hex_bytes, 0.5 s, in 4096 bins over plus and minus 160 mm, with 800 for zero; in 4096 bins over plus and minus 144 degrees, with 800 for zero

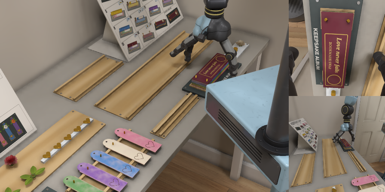R 213 786 1242, 1 100 0, -84 1 54, 146, tips 0 -86 176, 30 124 158, 0 83 178, -30 124 157. Camera 853, 0 60 80, 100 1 0

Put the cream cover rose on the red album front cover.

7347FA7C27FB7FF8004328008897FA80080080080071C7FF800800800
